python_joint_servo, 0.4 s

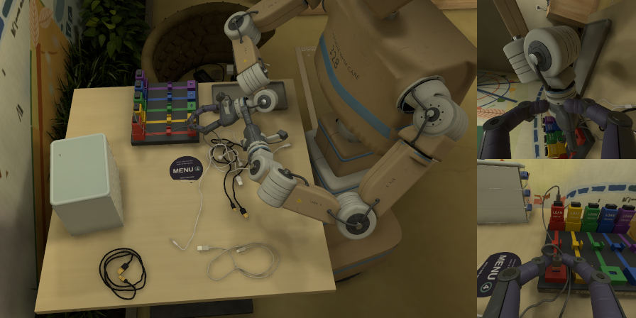R joints 61 14 -87 100 -40 -105 -136, 511 -129 70, 89 -26 -37, -27 -96 1, 8, tips 0 -12 145, 0 13 146. L joints 46 17 -36 89 -70 13 50, 373 -41 148, -14 -96 -23, -19 25 -95, 18, tips 0 18 130, 0 -17 131. Torso joints 397. Base. Camera 685 730 1124, -20 -53 -82, -94 34 1
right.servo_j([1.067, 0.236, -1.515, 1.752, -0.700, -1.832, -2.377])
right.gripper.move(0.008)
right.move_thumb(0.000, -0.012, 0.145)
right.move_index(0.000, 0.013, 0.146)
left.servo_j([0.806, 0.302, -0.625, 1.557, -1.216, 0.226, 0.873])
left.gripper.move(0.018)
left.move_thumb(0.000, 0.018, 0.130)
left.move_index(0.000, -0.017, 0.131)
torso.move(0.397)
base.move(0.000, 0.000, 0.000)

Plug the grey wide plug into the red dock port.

right.servo_j([1.069, 0.236, -1.525, 1.748, -0.699, -1.829, -2.367])
right.gripper.move(0.000)
right.move_thumb(0.000, 0.025, 0.119)
right.move_index(0.000, -0.039, 0.102)
left.servo_j([0.806, 0.302, -0.624, 1.558, -1.216, 0.226, 0.874])
